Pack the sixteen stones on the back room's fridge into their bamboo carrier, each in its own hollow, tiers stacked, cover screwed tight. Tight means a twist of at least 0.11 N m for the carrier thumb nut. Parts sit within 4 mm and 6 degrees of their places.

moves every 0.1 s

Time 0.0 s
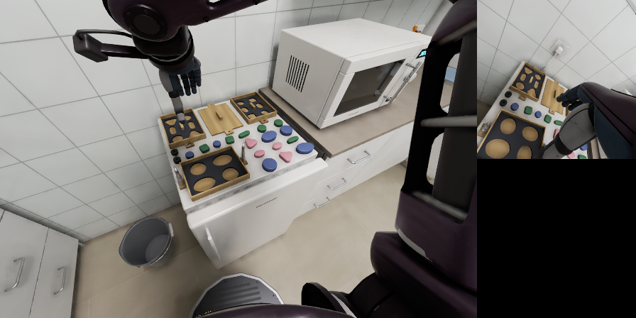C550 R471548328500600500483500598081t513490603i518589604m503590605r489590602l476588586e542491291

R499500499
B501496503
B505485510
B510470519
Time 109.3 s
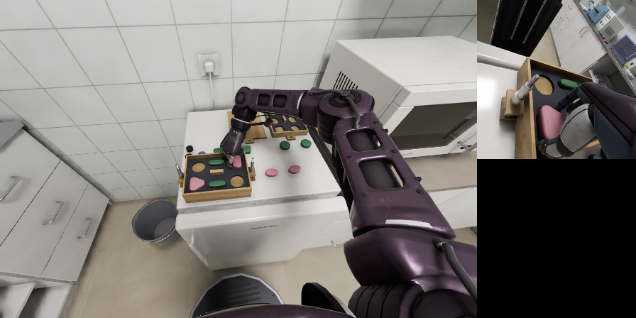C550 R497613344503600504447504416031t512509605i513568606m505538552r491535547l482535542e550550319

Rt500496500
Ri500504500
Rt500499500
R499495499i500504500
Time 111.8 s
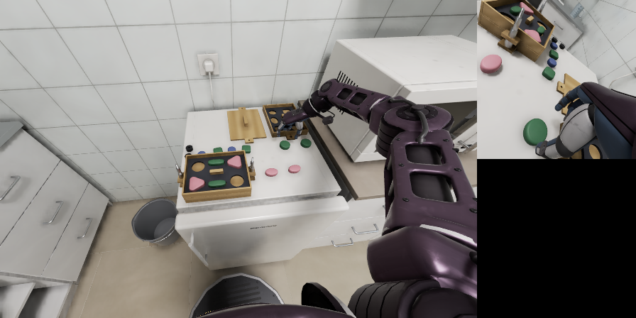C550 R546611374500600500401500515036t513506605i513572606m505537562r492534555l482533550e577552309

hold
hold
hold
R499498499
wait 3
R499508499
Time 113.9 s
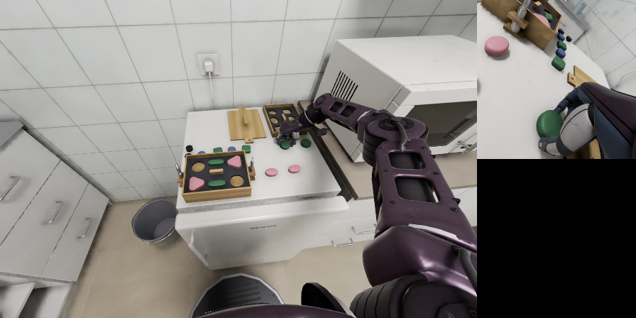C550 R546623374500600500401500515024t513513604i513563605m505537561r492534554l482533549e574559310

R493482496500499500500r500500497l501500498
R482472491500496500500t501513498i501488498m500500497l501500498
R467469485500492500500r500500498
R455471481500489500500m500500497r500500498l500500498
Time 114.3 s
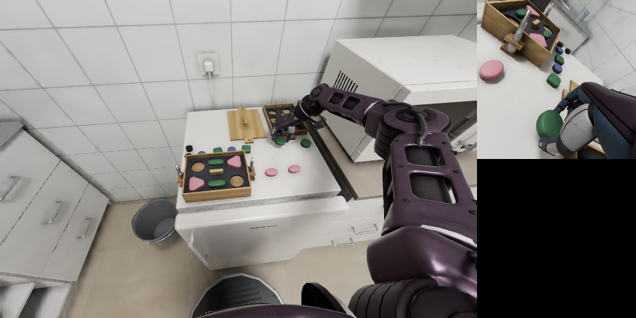C550 R537613370500600500400500508024t513513604i513562605m505537558r492534552l483533547e577553309

R449475479500486500500
R446479478500485500500m500500497r500500498l500500498
R445482477500483500500
R444486476499482500500m500500498r500500498l500501498e477491510
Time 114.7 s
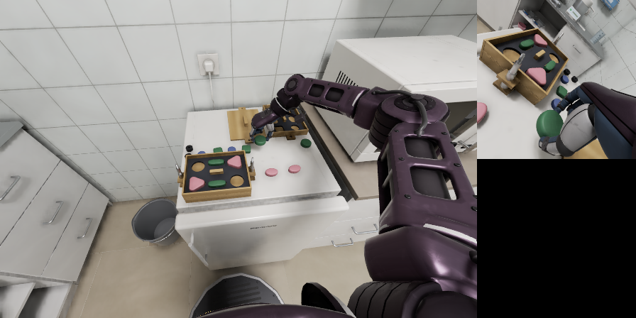C550 R519606363501600501401501489024t513514604i513562605m506537555r492533550l482533545e573548311

R445488476499482500500e472491512
R444490476500482501500e470495512
R444493476500482501500m500501499r500501499l500501499e467499511
R443495476500483500500e462501511
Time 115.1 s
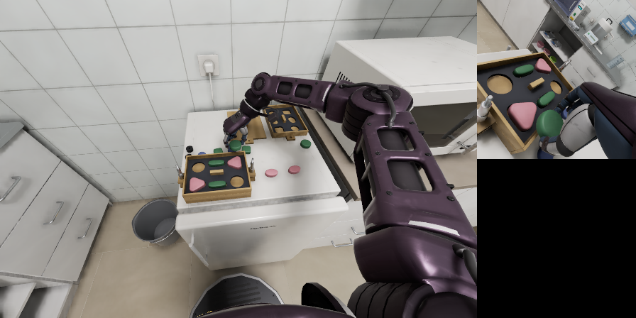C550 R494602352500600500408500462024t513514604i513562605m506537553r492534548l482534543e561546316

R444498476500484500500e458499510
R445502476500485500500
R445506477500486501500r500501499l500501499
R453509480500490500500
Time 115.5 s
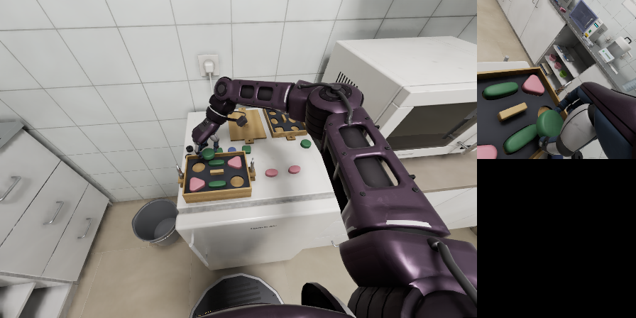C550 R472604343500600500417500444024t513514604i513563605m506538553r492535547l482535543e544548319

R465509485500493500500
R479507490
R491504495
R497501498
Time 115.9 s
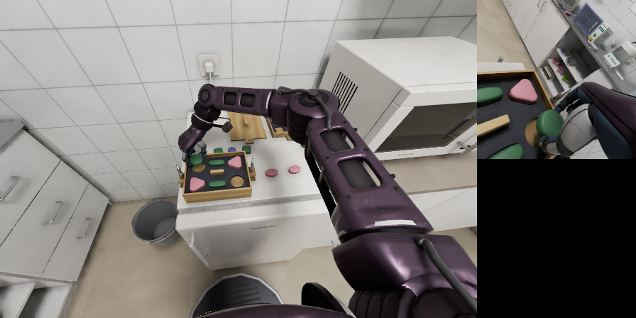C550 R465607340500600500420500440024t513514604i513563605m505538553r492535547l482535542e535551319

hold
hold
R500509499
R500518499t501509499i500491498r500501500
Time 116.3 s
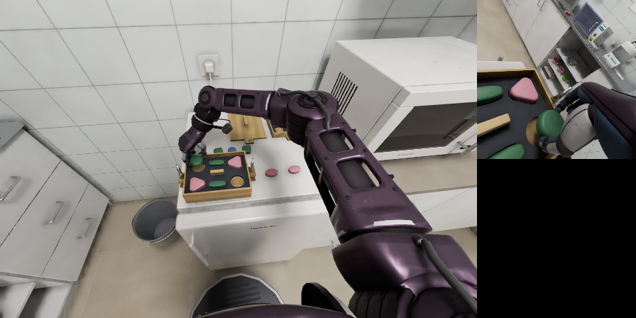C550 R465609340500600500420500440024t513514604i513563605m506538553r492535547l482535542e535551320

R500520499t500503500i500497500e496507500
R500514499t500499500i500501500r500499500e497504500
R499507499t500497500i501503500r500499500
Rt500496500i501504500
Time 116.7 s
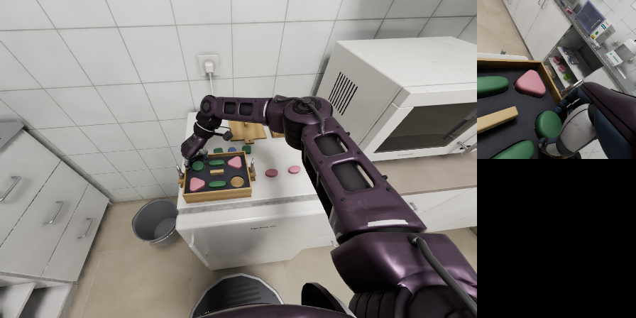C550 R465614340500600500420500440028t513511604i513565605m505538553r492535547l482535542e534554319

Ri500503500
Rt500499500i500503500m500500501r500500501l500500501
Rm500499504l501498502
R500494499i499502500r500500502
R500483499i499503500l500499502
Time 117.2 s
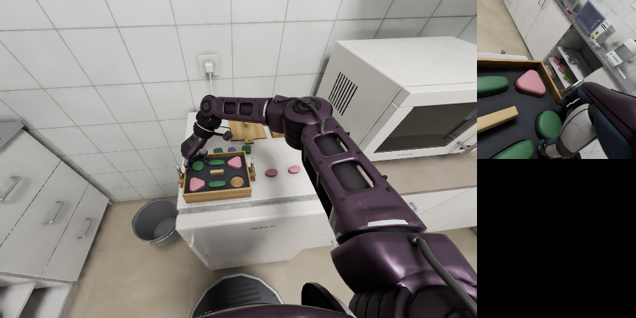C550 R465614340500600500420500440030t513509604i513568605m505537556r492535548l482534544e534554319

R508473502500504500500t500497500i500505500m500500503r500500503l500499502
R521467506500510500500i500503500m500500504r500500503l500500503
R534467511500516500500i500502500m500500504l500500503e542475497
R543473514500520500500m500500503l500500502e548475493
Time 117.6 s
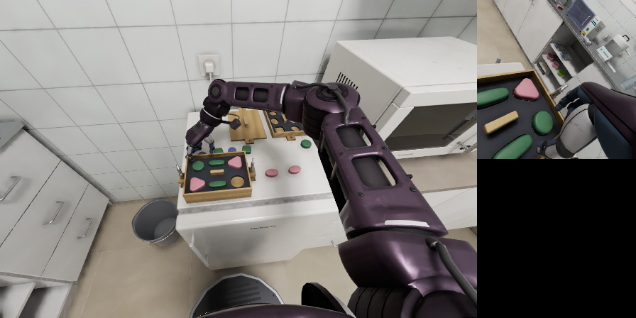C550 R472602343500600500413500451035t513507604i513572605m505537560r492535552l482533547e544546319

R549480516500524500500r499500502
R551486517499527500500m500500501l500500501
R551490517499529500500l500500501
R552493517500531500500r500500502l500500501e547488480
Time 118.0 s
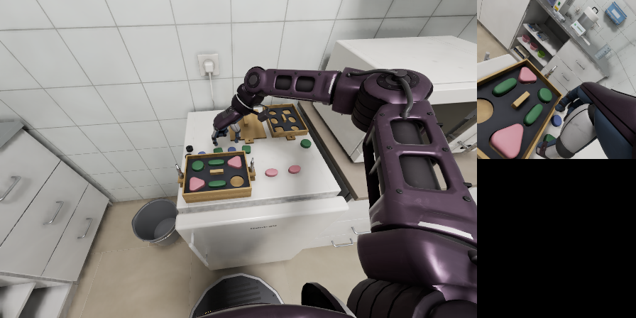C550 R492595350500600500401500485035t513506604i513572605m505537562r491535553l482533548e565540314

R552496517500533500500l501500501e543487478
R553499517500534500500e538487477
R552501517500534499500r500499501l501500501e532489478
R552503517500534499500e530494478
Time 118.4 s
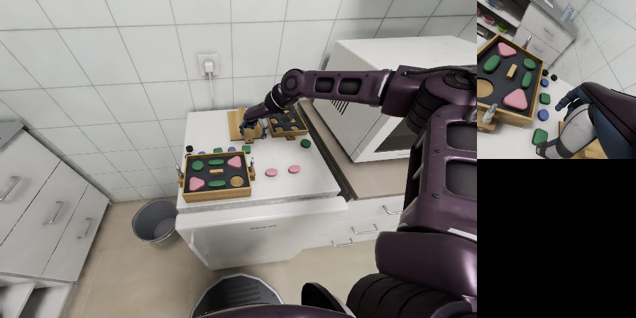C550 R514595357500600500405500531035t513506604i513572605m505537562r491534555l482533549e580535305

R552505517500534500500e529503479
R553507517500534500500e527511481
R552509518500533499500e523514483
R551511518500532499500e517513487
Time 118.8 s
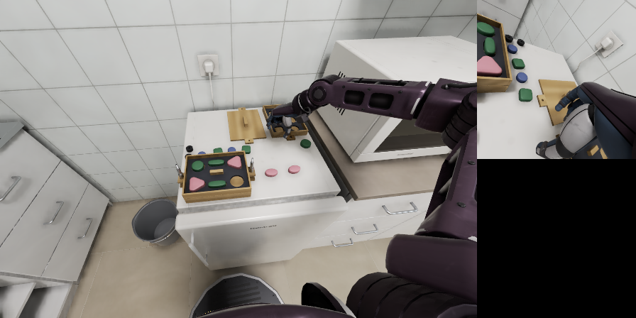C550 R535598365499600500430500571035t513506604i513572605m505537562r491534555l482533550e591538298

R550514518501530499500e514511488
R550516517501528499500
R548519516500525499500e507513495
R546521515500523500500e505514497
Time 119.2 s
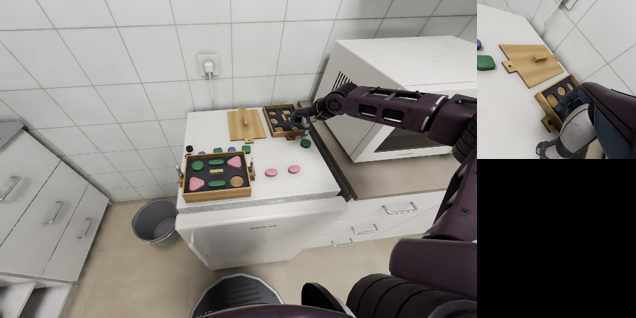C550 R555604372500600500462500593035t513506604i513572605m505537562r491534555l482533550e595542294

R538521513500518500500
R528518509500512499500
R516512505501506499500
R507506502
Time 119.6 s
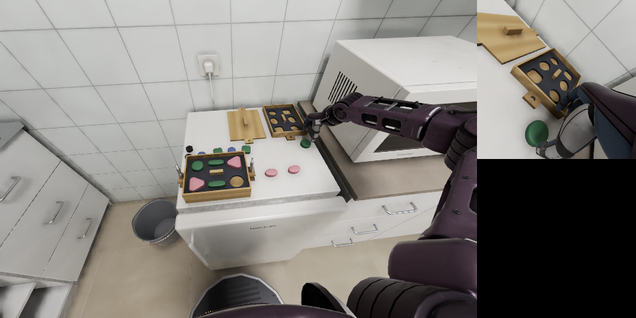C550 R568612376500600500480500598035t513506604i513572605m505537562r491534555l482533550e596546294

R501501500
hold
hold
R499507499
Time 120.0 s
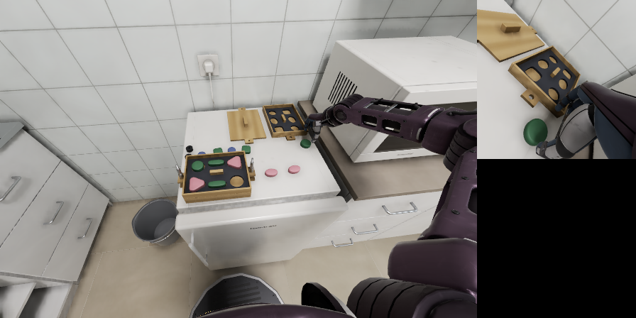C550 R568612377500600500481499598035t513506604i513572605m505537562r491534555l482533550e596547294

R499516499
R499523499
R499523499t500505500i500495500
R499519499
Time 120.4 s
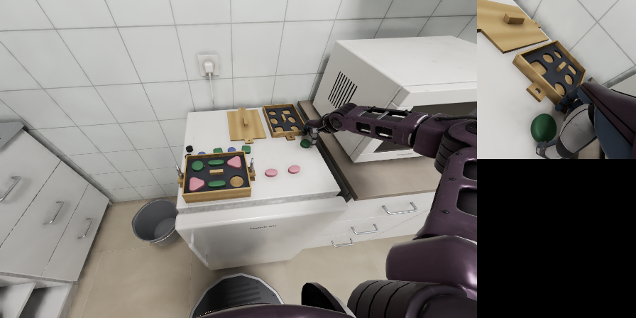C550 R568620377500600500481500598034t513507604i513571605m505537562r491534555l482533550e595550296

R499512499t500505500i500495500
R499506499t500504500i500495500
Rt500504500i500495500
Rt500504500i500495500
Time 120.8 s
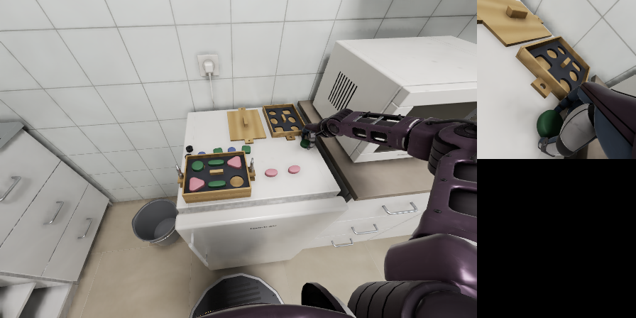C550 R568624377500600501480499598025t513513604i513565606m505537562r491534555l482533550e594551297

Rt499500500i500499500
Rt500505499i501495499r500500499
Rt500509499i501490498m500500498r500500498l500500498
Rt501512499i501488498m500500497r500500497
R498492498
R495481497t501513498i501488498m500500497r500500498l501500498
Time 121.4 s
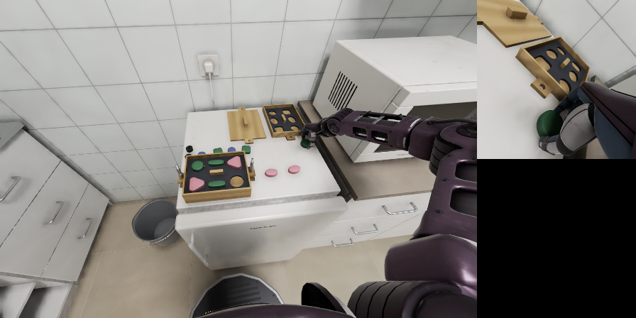C550 R568622376500600500481500598024t513514605i513563605m505537559r492534553l482533548e594551296

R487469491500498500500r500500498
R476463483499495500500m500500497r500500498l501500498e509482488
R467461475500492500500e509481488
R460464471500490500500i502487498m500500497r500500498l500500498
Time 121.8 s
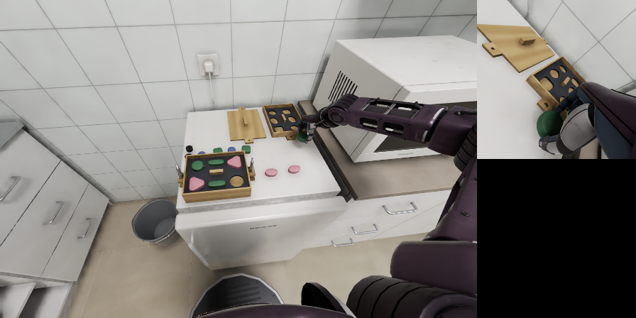C550 R558607370500600501473499596023t513514605i512563605m506537556r492533551l483533546e597545292

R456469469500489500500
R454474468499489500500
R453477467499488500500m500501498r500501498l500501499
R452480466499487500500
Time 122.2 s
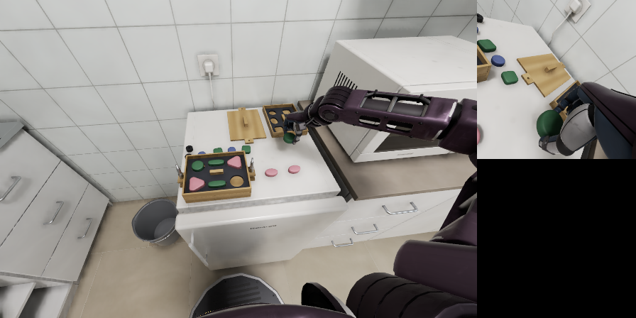C550 R541598357500600501459499591024t513514605i513563605m506537553r492534549l482534544e599541290

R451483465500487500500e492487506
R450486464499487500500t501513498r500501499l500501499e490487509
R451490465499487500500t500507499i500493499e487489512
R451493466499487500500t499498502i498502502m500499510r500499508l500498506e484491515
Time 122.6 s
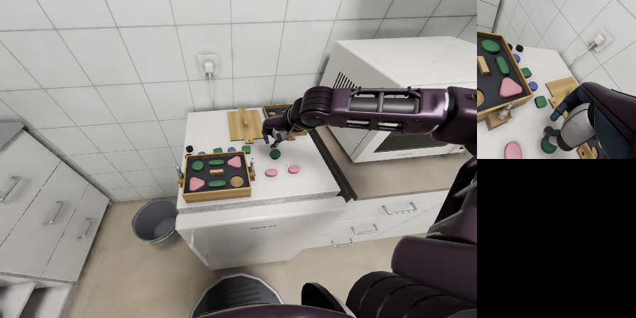C550 R522593343500600500443500582003t514528603i514549603m506538553r492535548l482535543e595536294

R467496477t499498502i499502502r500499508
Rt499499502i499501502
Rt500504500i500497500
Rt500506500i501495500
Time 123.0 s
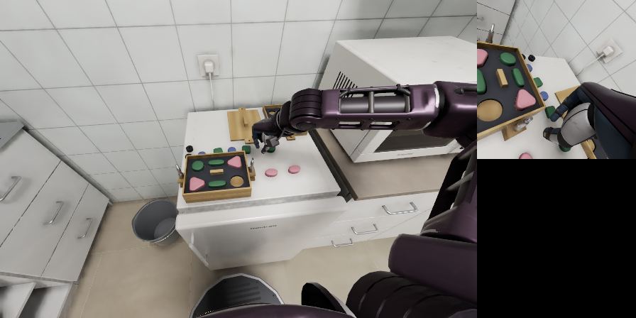C550 R516592339500600500440500580003t513527605i513550605m506537563r492534555l482532550e592535296

R499500499t500506500i501494500
Rt500505500
Rt500505500i501495500
R503496502500499500500t500489500i499508500
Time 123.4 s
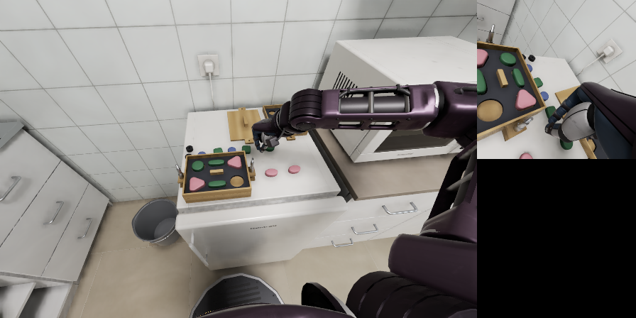C550 R516592339500600500439500580000t513533605i514545606m506537563r492534556l482532550e592535296

R511490508500498500500t500476500i499525500
R519481514500495500500t500476500
R526471519500492500500i499518499
R527469519500491500500
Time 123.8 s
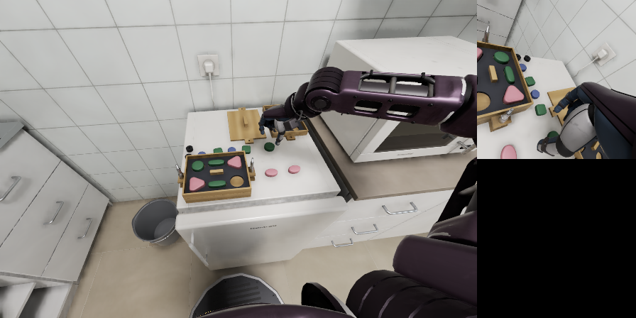C550 R524583345500600500433500574032t513509605i513570606m506537563r492534556l482532550e595534292

R523478517500493500500
R516490511
R507497506
hold
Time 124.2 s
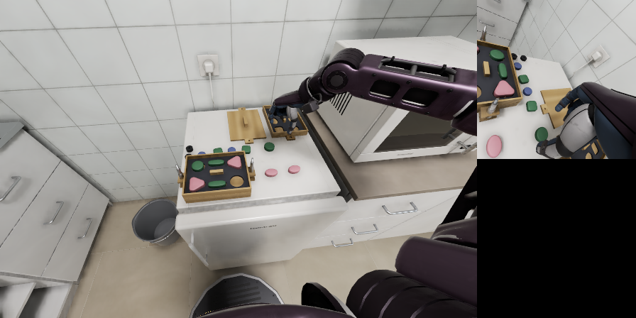C550 R530579350500600500430500571034t513508605i512571605m506537563r492534556l482532550e597534290

hold
hold
R499506507t500499500i500501500
R500513516
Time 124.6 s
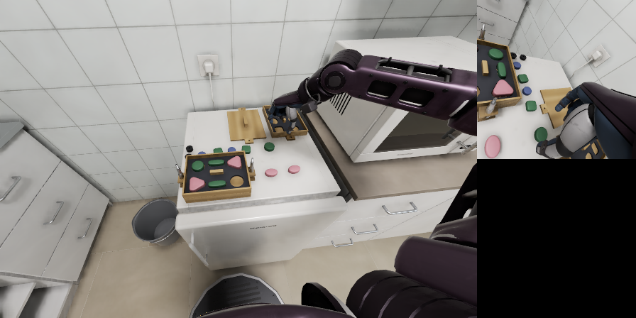C550 R530581352500600500430500571034t513507605i512571605m506537563r492534556l482532550e597534291

R500525524500501500500
R500535527501502500500e488510516
R500542527501503500500e486510517
R500545525501503500500
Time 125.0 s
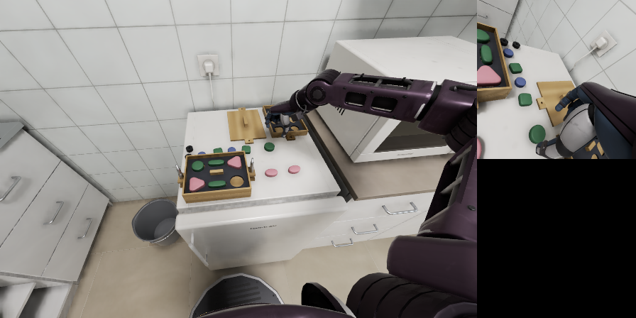C550 R530595362500600499432500573035t513507605i512572605m506537563r492534556l482532550e592538297

R500544524501503500500
R500542523501503500500
R500532519
R500522513
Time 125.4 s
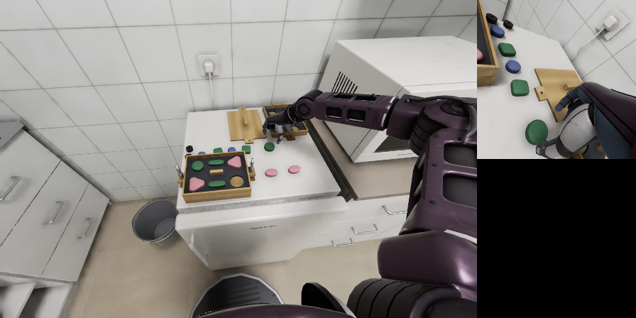C550 R531609370500600499434500575035t513507605i512572605m506537563r492534556l482532550e586545303

R499510507
R499503502
hold
hold
R500508499
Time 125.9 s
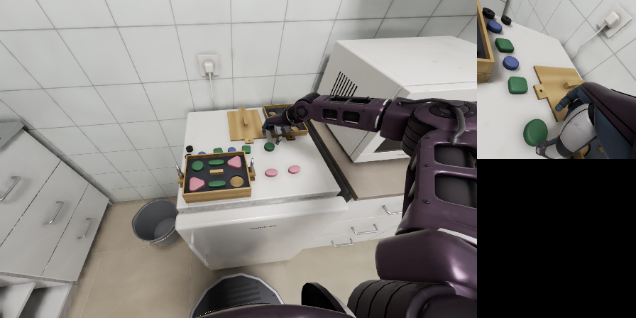C550 R530612372500600500434500575035t513507605i512572605m506537563r492534556l482532550e584547305

R500516499
R499522498
R499523499t500504500i500495500
R499519499e496506503
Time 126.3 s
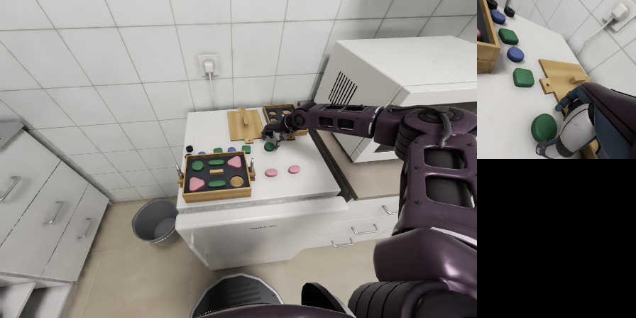C550 R531620372500600500434500575034t513507605i512571605m506537563r492534556l482532550e583551306

R499512499i500495500
R499505499t500504500i500495500
Ri500495500
Rt500504500i500495500
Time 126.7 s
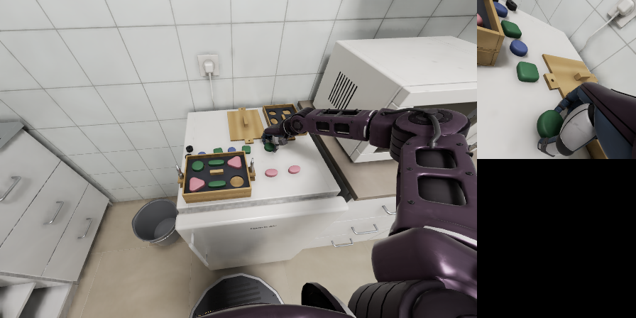C550 R531624372500600500434500575027t513511605i512565605m506537563r492534556l482532550e582552306

Rt500504500i500499500
Rt500503499i501496499m500500499
Rt500508499i501491499m500500498r500500498l501501499
Rt501511498i502487498m500500497l501500498
R496494499m500500497r500500497
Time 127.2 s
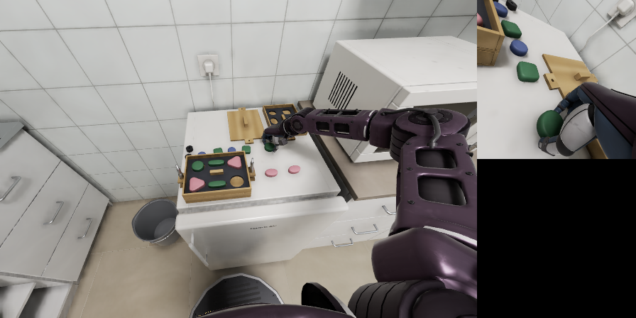C550 R531624372500600500434500575024t513513605i513562605m506537561r492534554l482533549e582552306

R490485499t501514498i501487498m500500497l501500498
R479476494m500500497r500500498l501500498
R466471485500499500500t501513498r500500498
R458469474500498500500m500500497r500500498l500500498
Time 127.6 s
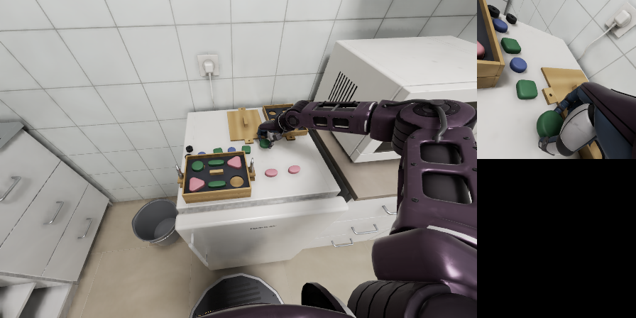C550 R525618371500600500434500575024t513513604i512562606m506537557r492534552l483533547e580547307

R458471466500497499500
R460473460500497500500m500500498r500500498l500500498e495478500
R463475457500497500500m500500498r500500498l500501498
R465478453499497500500
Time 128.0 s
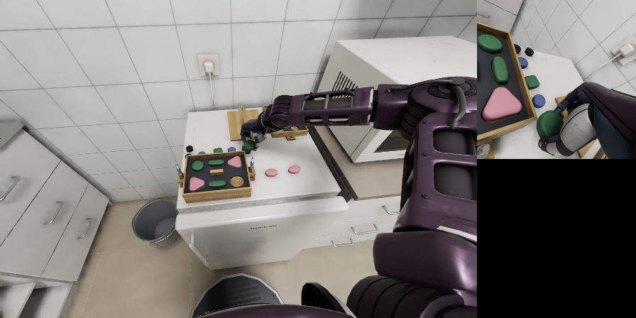C550 R507605355500600501431500572024t513513604i512562606m506537555r492533549l483533544e579538307

R468481450499497500500
R474490447499497500500m500501499r499501499l500501499
R482502446500497500500
R491513454
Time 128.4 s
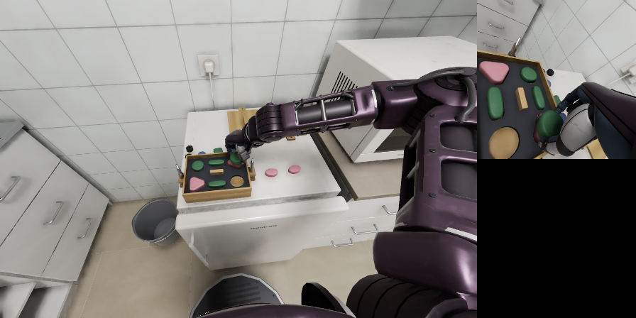C550 R497601335500600501428500570024t513513604i512562606m506538553r492534548l482534543e578537308

R500518469499498500500
R504516484499499500500r500501499l500501500
hold
hold
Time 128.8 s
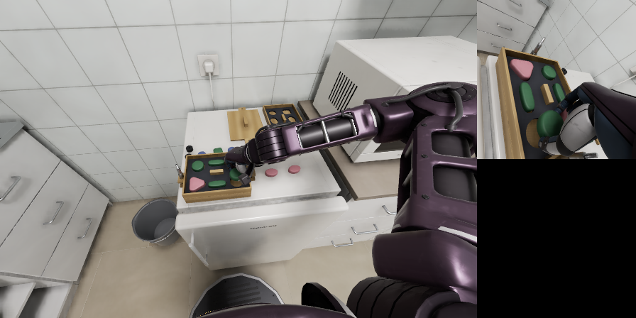C550 R498607326500600500427500569024t513513604i512562606m506538553r491535548l482535543e579541308

R499500499
hold
R500501499
R500509499e500503501
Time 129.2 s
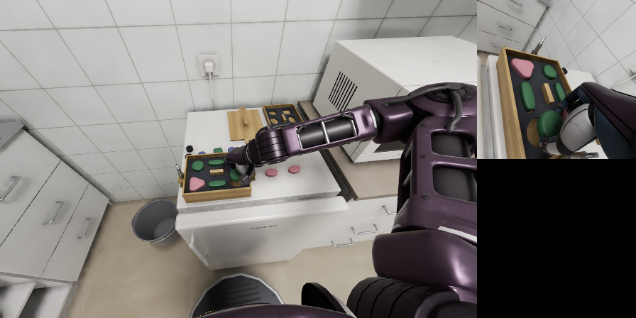C550 R498607326500600500427500569024t513513604i512562606m506538553r491535547l482535543e579542308

R500517499t500510499i501490498r500501500e499509502
R499519499t500503500i500497500e500512502
R499515499t500499500i500501500r500499500e501512501
R499507499t500497500i500503500r500499500e499505501
